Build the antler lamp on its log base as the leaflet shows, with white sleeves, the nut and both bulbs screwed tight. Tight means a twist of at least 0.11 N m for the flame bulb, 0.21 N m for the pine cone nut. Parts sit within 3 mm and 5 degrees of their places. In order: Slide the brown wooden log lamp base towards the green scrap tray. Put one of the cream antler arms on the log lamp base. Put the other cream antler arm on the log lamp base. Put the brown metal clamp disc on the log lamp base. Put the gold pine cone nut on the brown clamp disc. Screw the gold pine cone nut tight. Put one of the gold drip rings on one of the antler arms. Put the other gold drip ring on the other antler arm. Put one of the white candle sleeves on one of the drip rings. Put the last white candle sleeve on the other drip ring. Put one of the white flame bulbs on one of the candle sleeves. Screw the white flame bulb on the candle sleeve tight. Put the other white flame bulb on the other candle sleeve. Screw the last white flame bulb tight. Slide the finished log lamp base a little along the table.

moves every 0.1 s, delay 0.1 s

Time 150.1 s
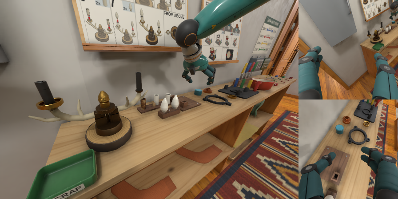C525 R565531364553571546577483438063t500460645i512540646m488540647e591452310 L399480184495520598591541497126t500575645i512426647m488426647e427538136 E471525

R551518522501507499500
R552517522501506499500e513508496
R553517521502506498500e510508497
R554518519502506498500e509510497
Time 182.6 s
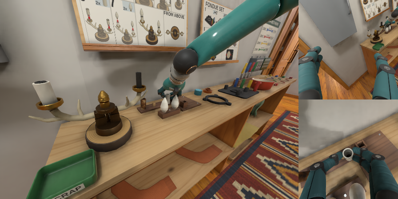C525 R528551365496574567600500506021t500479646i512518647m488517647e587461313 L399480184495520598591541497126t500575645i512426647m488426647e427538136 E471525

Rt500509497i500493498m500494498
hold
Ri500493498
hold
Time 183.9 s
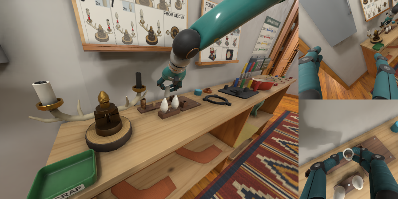C525 R524535361498572569600500503019t500481645i512517647m488517646e587452311 L399481184495520598591541497126t500575645i512426647m488426647e427538136 E471525

R465463465506504500500e467482504
R464461465506504500500
R464462465506503499500
R465462464506503499500
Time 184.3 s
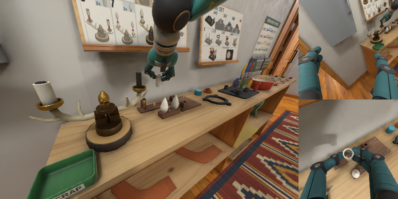C525 R509518346501565576600501498019t500481645i512517647m488517646e572445312 L399481184495520598591541497126t500575645i512426647m488426647e427538136 E471525

R469466467505503500500
R474471472504502500500e464483494
R482480481503502499500
R489487488
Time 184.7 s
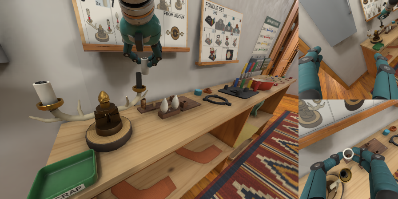C525 R498506335504560580600500495019t500481645i512517647m488517646e560440311 L399481184495520598591541497126t500575645i512426647m488426647e427538136 E471525

R495493494501501500500
hold
hold
hold
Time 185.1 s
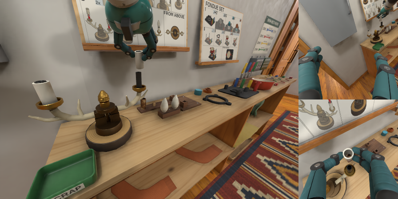C525 R495502331505559581600500493019t500481645i512517647m488517646e555437310 L399480184495520598591541497126t500575645i512426647m488426647e427537136 E471525

R500500495
R499500490499499501500
R499500484
R499500481499500501500
R499501485499500501500
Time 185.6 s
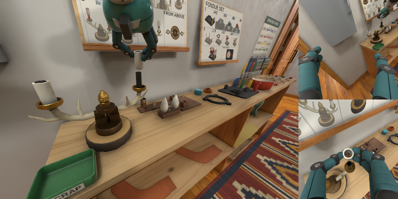C525 R495502327504559580600501494019t500481645i512517647m488517646e554437310 L399480184495520598591541497126t500575645i512426647m488426647e427538136 E471525

R499502491
R500503496499500500500
hold
hold
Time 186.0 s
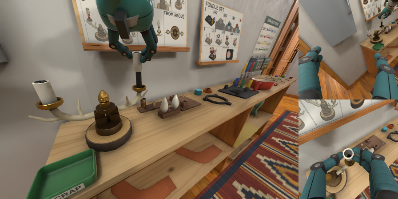C525 R494502322504560580600502494019t500481645i512517647m488517646e552437310 L399480184495520598591541497126t500575645i512426647m488426647e427537136 E471525

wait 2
R500501501
R500503500
R500504500
R500504500
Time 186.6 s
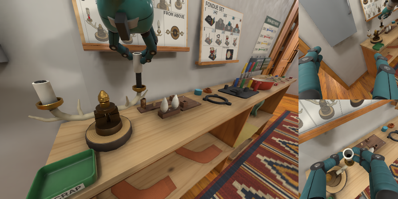C525 R494503323504561579600502494019t500481645i512517647m488517646e552438310 L399480184495520598591541497126t500575645i512426647m488426647e427538136 E471525

R500503500
R500503500
hold
hold
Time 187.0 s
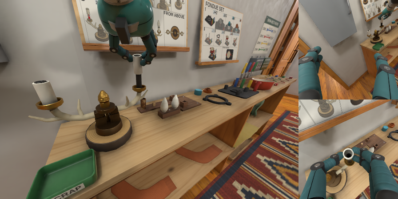C525 R494505323504560580600502494018t500481645i512517647m488517646e551439310 L399480184495520598591541497126t500575645i512426647m488426647e427538136 E471525

hold
hold
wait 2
R500500501
R500500502
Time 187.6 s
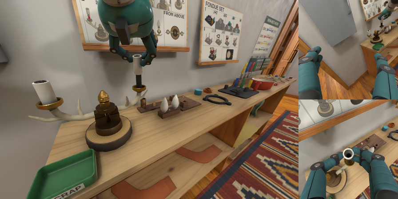C525 R494505323504561580600502494018t500481645i512517647m488517646e551439310 L399480184495520598591541497126t500575645i512426647m488426647e427538136 E471525

R501501503499500500500
R501501504496500500500
R500501505493500500500
R500502504490500500500
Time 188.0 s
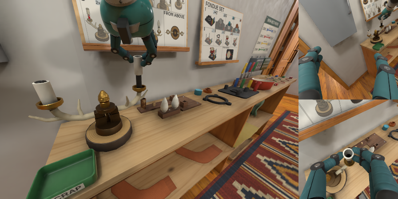C525 R495505324504564577600501494018t500481645i512517647m488517646e553439310 L399480184495520598591541497126t500575645i512426647m488426647e427538136 E471525

R500503504489500501500
R500503504490500501500
R500503502493500500500
R500502501
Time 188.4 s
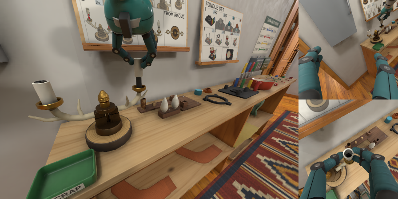C525 R494507325503575566600501494018t500481645i512517647m488517646e559440311 L399480184495520598591541497126t500575645i512426647m488426647e427538136 E471525

R500501500499500500500
hold
hold
R501503500
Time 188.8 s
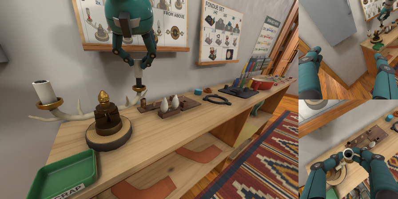C525 R494507325503576565600501494018t500481645i512517647m488517646e559440311 L399480184495520598591541497126t500575645i512426647m488426647e427538136 E471525

R500508500
R500513500
R500516500i500492497
R500516500e496506501
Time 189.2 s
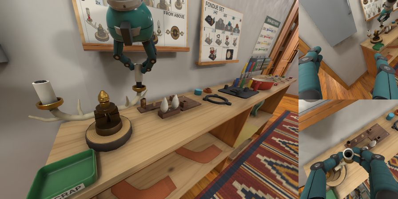C525 R495511325503575565600501493018t500481645i512517647m488517646e559441312 L399480184495520598591541497126t500575645i512426647m488426647e427537136 E471525

R500515500
R500509500
R500506500
hold
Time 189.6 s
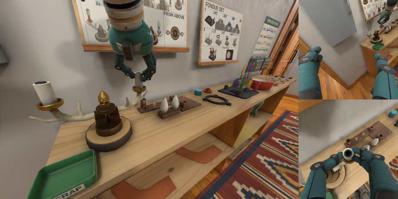C525 R494517326503576565600501494018t500481645i512517646m488516646e557445313 L399481184495520598591541496126t500575645i512426647m488426647e427538136 E471525

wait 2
Rt500504499i500496499m500497499
Rt500501500i500499500m500499500
Rt500499500i500502500m500502500
Rt500497500i500503500m500503500
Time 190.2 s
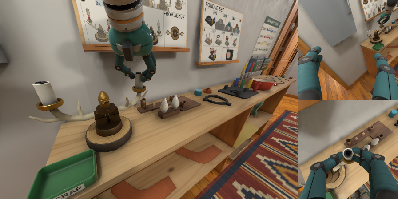C525 R494517326503576565600501494020t500480645i512518647m488517646e557445313 L399481184495520598591541497126t500575645i512426647m488426647e427538136 E471525

Rt500496500i500504500m500504500
Rt500494500i500506500m500507500
Rt500496500
Ri500504500
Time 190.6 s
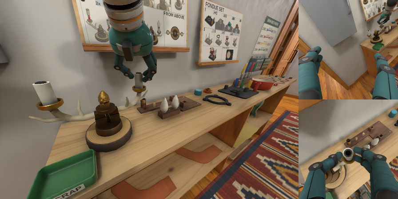C525 R494517326503576565600501494030t500475645i512523647m488522646e557445313 L399481184495520598591541497126t500575645i512426647m488426647e427538136 E471525

hold
hold
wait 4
R500499498t500491500i500508500m500509500
R500497494
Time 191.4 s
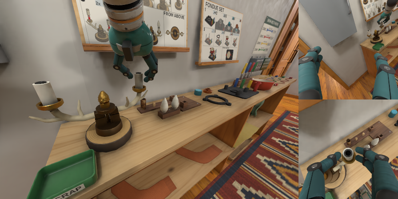C525 R494517325503576565600501494035t500474645i512526647m488525646e557445313 L399481184495520598591541497126t500575645i512426647m488426647e427538136 E471525

R500494489498497500500
R501493486496493500500
R506495488491485499500
R511498491486478498500
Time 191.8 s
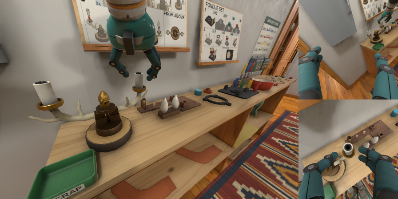C525 R495515321498578562600501502051t500465645i512533647m488534646e559443312 L399481184495520598591541497126t500575645i512426647m488426647e427538136 E471525

R516503496484475497500
R519508501485474496500
R520510505487474494500
R520511508488474493500e535503492
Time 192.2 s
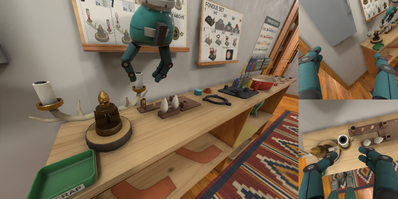C525 R501517319484590540593500537051t500465645i512533647m488534646e579443311 L399481184495520598591541496126t500575645i512426647m488426647e427538136 E471525

R520514512489473493500e528504493
R519516515490473492500
R519519519491473491500
R516519523493473491500
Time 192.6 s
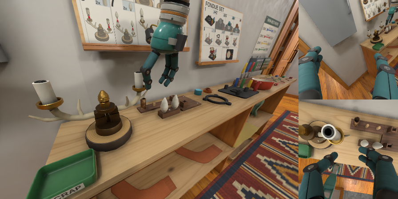C525 R510523324483597518571499570051t500465645i512533647m488534646e591445308 L399480184495520598591541497126t500575645i512426647m488426647e427537136 E471525

R515522525493472491500
R514522525494473491500
R512520524496476491500
R509517520498479492500
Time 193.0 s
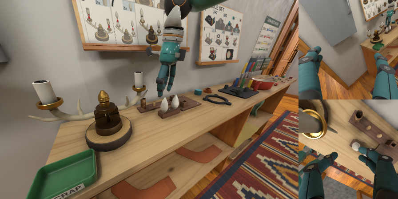C525 R517532334492600503538500592051t500465645i512533647m488534646e590451310 L399480184495520598591541497126t500575645i512426647m488426647e427537136 E471525

R506513514499485494500
R504508509499491497500
R502504504500495498500
hold
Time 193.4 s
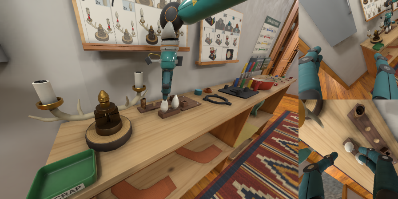C525 R520537339500600500519500598051t500465645i512533647m488534646e585455312 L399480184495520598591541497126t500575645i512426647m488426647e427537136 E471525

R500500500500500500500
hold
hold
R500505500t500504500i500495500m500496500
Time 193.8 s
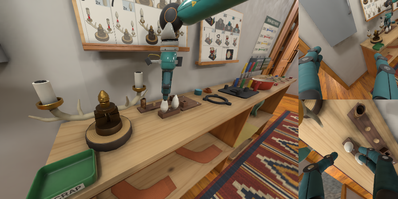C525 R520537340500600500519500598051t500465645i512533647m488534646e585455312 L399480184495520598591541497126t500575645i512426647m488426647e427537136 E471525

R500511500t500505500m500495500
R499519500t500505500e495505502
R499524500501500500500m500498500
R499524500t500506499i500494499m500495500
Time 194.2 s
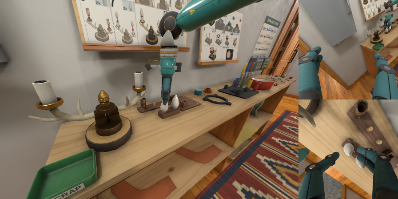C525 R519545340500600500519500598042t500470646i512529647m488530646e583458313 L399480184495520598591541497126t500575645i512426647m488426647e427538136 E471525

R500520500t500501500i500499500m500499500
R500513500
R499508500i500502500m500501500
R500504500500501500500
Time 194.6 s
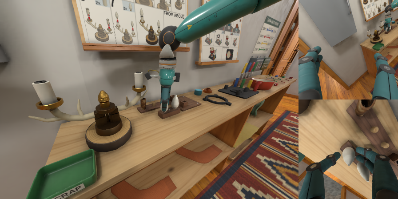C525 R519551339500600500519500598039t500472645i512527647m488528646e583460314 L399480184495520598591541497126t500575645i512426647m488426647e427538136 E471525

Rt500499500
hold
R500500500
Rt500504500i500496500m500496500
Rt500505500i500495500m500495500
Rt500505500i500495500
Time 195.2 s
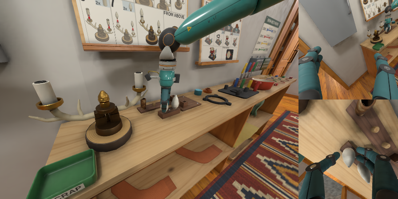C525 R519551340500600500520500598039t500471645i512527647m488528646e582461314 L399480184495520598591541497126t500575645i512426647m488426647e427538136 E471525

Rt500505500i500495500m500495500
Rt500505500i500495500m500495500
Rt500505500i500495500m500495500
Rt500499500i500498500m500499500
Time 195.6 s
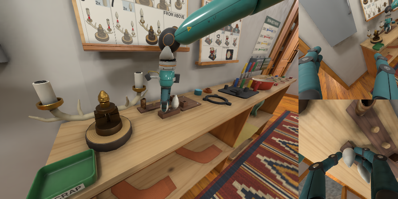C525 R519551340500600500520500598027t500478646i512521647m488522647e582461314 L399480184495520598591541497126t500575645i512426647m488426647e427538136 E471525

Rt500506498i500496499m500496499
Rt500512496i500492497m500492497
Rt500516494i500489496m500489496
Ri500489496
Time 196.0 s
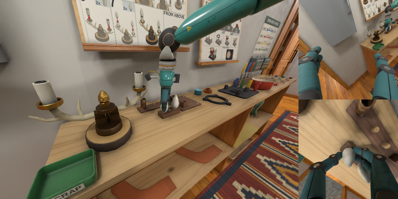C525 R519551340500600500520500598024t500479645i512520647m488520647e582461314 L399480184495520598591541497126t500575645i512426647m488426647e427538136 E471525

Rt500515494i500488496m500489496
hold
hold
R500497500
R500494500
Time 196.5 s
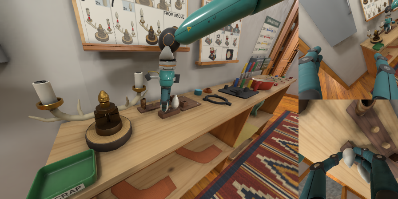C525 R519551339500600500520500598023t500480645i512520646m488520646e582461314 L399480184495520598591541497126t500575645i512426647m488426647e427538136 E471525

R500489500
R500482499500498500500
R497468494500491500500
R494455488500484500500
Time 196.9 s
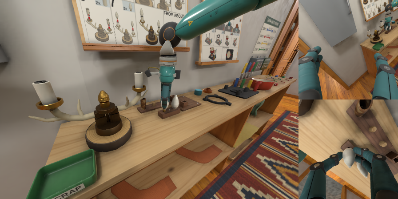C525 R519545339500600500517500599023t500480645i512520646m488520646e584457313 L399480184495520598591541497126t500575645i512426647m488426647e427538136 E471525

R491449482500481500500e504475493
R489449478500480499500e500475494
R485450476500480499500e496478495
R481455474499480499500e491481497
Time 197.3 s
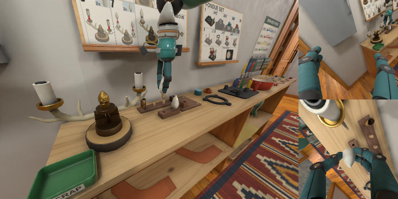C525 R515523331500600501488499599023t500480645i512520646m488520646e585447311 L399481184495520598591541497126t500575645i512426647m488426647e427538136 E471525

R475458474499479500500
R471465474499479500500
R464472477500479500500
R457480480500478500500
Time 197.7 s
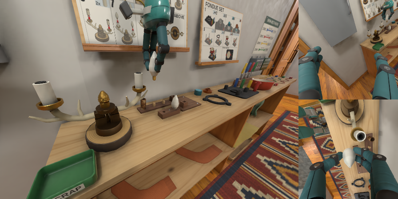C525 R503506320500600500458500591023t500480645i512520646m488520646e575441310 L399481184495520598591541497126t500575645i512426647m488426647e427538136 E471525

R451488482499478500500e452495502
R448494484499479500500
R446498485500479500500
R446500486500479500500
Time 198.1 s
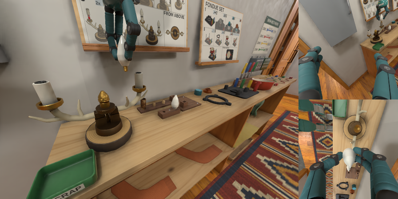C525 R485502314500600499434500575023t500480645i512520646m488520646e559440311 L399481184495520598591541497126t500575645i512426647m488426647e427538136 E471525

R446500486501479501500
R447500485501480501500
R454499486500482500500
R462500488500485500500e463503484
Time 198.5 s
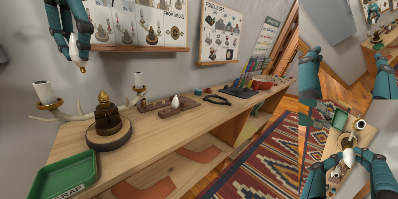C525 R461501307500600500414500551023t500480645i512520646m488520646e536443307 L399480184495520598591541497126t500575645i512426647m488426647e427538136 E471525

R473500492500489501500e475501487
R485500495500494501500
R493499498
hold
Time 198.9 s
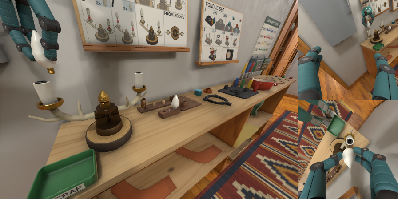C525 R449501304500600499407501536023t500480645i512520646m488520646e524444302 L399480184495520598591541497126t500575645i512426647m488426647e427538136 E471525

hold
hold
R499500498
R497500495
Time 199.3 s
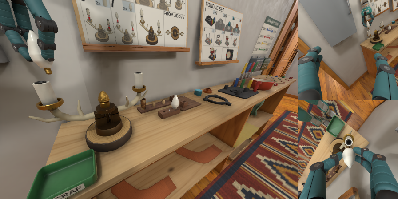C525 R448501303500600500407500536023t500480645i512520646m488520646e523444302 L399480184495520598591541497126t500575645i512426647m488426647e427538136 E471525

R496501492
R495502491500499500500
R496502493
R498502496
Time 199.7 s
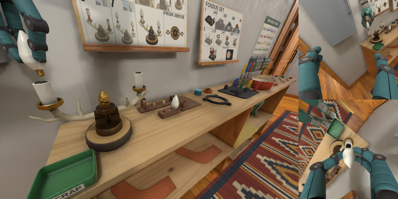C525 R447502300500600500406500535023t500480645i512520646m488520646e522444301 L399480184495520598591541497126t500575645i512426647m488426647e427538136 E471525

hold
hold
R500500500
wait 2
R500502500
R500503500
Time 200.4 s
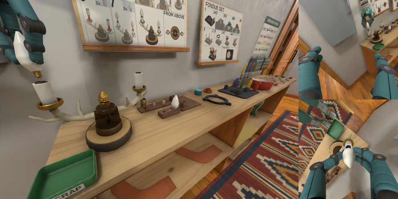C525 R446502300500600500406500535023t500480645i512520646m488520646e521445300 L399480184495520598591541497126t500575645i512426647m488426647e427538136 E471525

R500504500
R500505500
R500506499
R500505499
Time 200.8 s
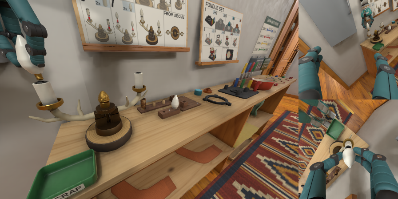C525 R446504300500600500406500535023t500480645i512520646m488520646e521445301 L399480184495520598591541497126t500575645i512426647m488426647e427538136 E471525

R500505500
R500505500
R500505500
R500505501
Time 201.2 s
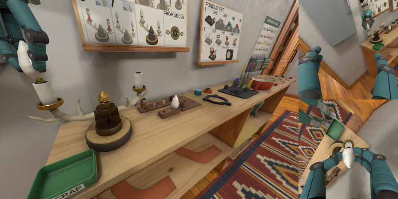C525 R446506299500600500406500535023t500480645i512519646m488520646e521446301 L399480184495520598591541497126t500575645i512426647m488426647e427538136 E471525

R500500500
hold
hold
hold
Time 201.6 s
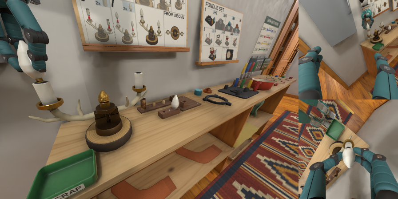C525 R446506299500600500406500535023t500480645i512519646m488520646e521446301 L399480184495520598591541497126t500575645i512426647m488426647e427538136 E471525

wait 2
R500500501500507500500t500514495m500490497
R500500501500516500500
R500500500500532500500t500513496i500489497m500491498
R499501500500547499500t500512496i500490497
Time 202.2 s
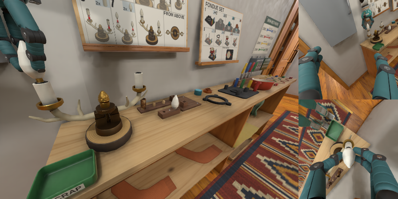C525 R446506299500600500411500545023t500480645i512519646m488520646e521446301 L399480184495520598591541497126t500575645i512426647m488426647e427538136 E471525

R499501500500555499500
R499501500500556500500
R500501500500555500500e500490496
R500501500499556500500m500492498
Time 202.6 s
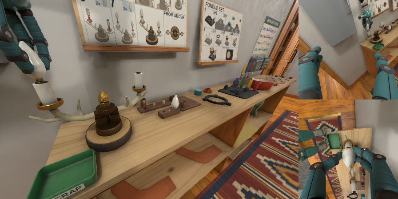C525 R446506299500600500476500597023t500479645i512519646m488520646e521442299 L399481184495520598591541497126t500575645i512426647m488426647e427538136 E471525

R499501500500556499500t500512496
R499501500500555499500
R500501500500555500500i500491497
R500501500500555500500
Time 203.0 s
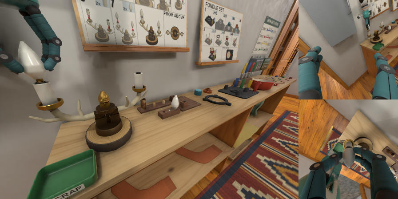C525 R446506299500600500547500588023t500479645i512519646m488520646e520440298 L399481184495520598591541497126t500575645i512426647m488426647e427538136 E471525

R500501500499555500500e498490494
R500501500499556500500
R500501500500555500500
R500501500500555499500
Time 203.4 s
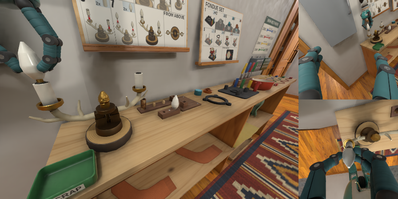C525 R446506300500600500599500515023t500479645i512519646m488520646e520435295 L399481184495520598591541497126t500575645i512426647m488426647e427538136 E471525

R500501500500556499500
R500501500500556500500e497489492
R500501500500555500500
R500501500499556500500
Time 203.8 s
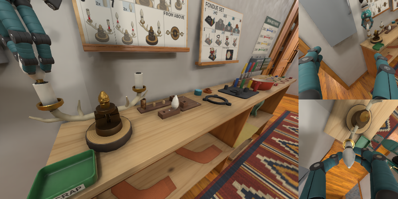C525 R446506300500600500578500437023t500479645i512519646m488520646e518431292 L399481184495520598591541496126t500575645i512426647m488426647e427538136 E471525

R500501500499555500500
R500501499500555500500
R500501499500555499500e494489487
R500502499500555499500
